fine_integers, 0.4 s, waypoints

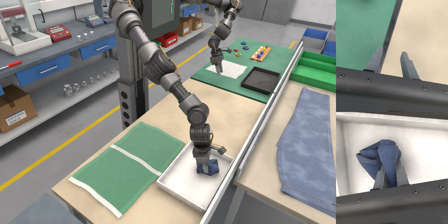R 657 -422 879, 23 8 -97, 30 -95 0, 17. L 406 289 975, 34 3 -94, 9 -100 0, 40. Base. Camera 848 -1076 1692, -42 67 -61, 84 55 3
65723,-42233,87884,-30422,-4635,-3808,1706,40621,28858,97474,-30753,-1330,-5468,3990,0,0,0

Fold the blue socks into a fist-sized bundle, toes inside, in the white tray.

65431,-43617,92884,-31964,-5122,-4378,952,40669,28820,97486,-30791,-1302,-5386,3990,0,0,-7
